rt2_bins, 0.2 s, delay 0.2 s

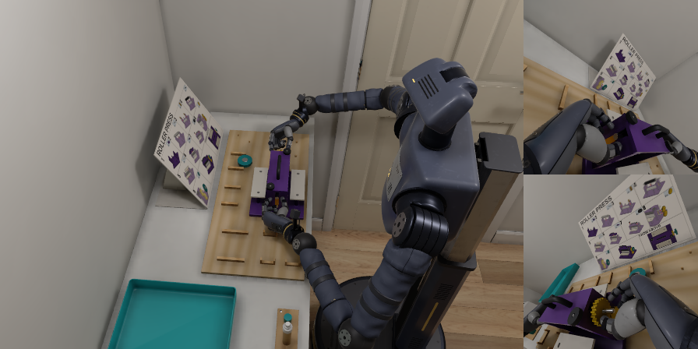R 484 -298 914, -15 93 -34, 98 10 -17, 17, tips 15 27 124, 15 74 127, 6 43 74, -10 40 66, -22 39 59. L 458 -67 913, 8 -98 -17, -98 -11 17, 14, tips 15 -26 125, 15 -67 125, 6 -44 74, -10 -40 66, -21 -39 59. Base. Camera 293 947 2147, 14 -67 -73, -98 -20 0

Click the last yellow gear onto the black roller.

0 129 126 128 128 128 128 154 123 136 128 128 127 127 128 128 128 128 128 128 128 128 128 128 129 128 128 128 128 225 128 128 128 128 128 128 128 128 128 128 128 128 128 128 128 128 128 128
